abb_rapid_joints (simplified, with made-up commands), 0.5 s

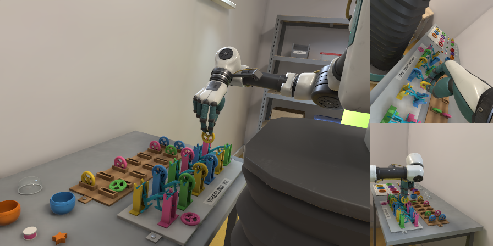R joints 7 55 84 -85 93 87, 359 -347 140, 3 5 -100, 1 100 5, 2, tips 15 38 124, 24 55 125, 6 54 125, -10 43 56, -22 41 51. Torso joints 370. Base. Camera 93 383 359, 41 -87 -26, -89 -45 10
MoveAbsJ [7.2,55.4,83.9,-85.0,93.5,87.1], v10, fine, tool0;
g_MoveTo 2.0;
Set_thumb [15.2,37.6,124.0];
Set_index [23.6,55.1,125.0];
Set_middle [5.9,54.2,125.2];
Set_ring [-9.9,43.3,55.7];
Set_little [-21.6,41.5,51.0];
Set_torso [369.6];
Set_base [0.0,0.0,0.0];

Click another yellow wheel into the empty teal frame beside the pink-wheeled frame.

MoveAbsJ [-4.9,65.8,87.2,-73.5,85.8,83.2], v100, fine, tool0;
g_MoveTo 0.0;
Set_thumb [16.2,54.6,117.9];
Set_index [21.3,46.3,121.2];
Set_middle [5.3,44.7,120.5];
Set_ring [-10.3,42.8,55.8];
Set_little [-20.9,40.6,51.8];
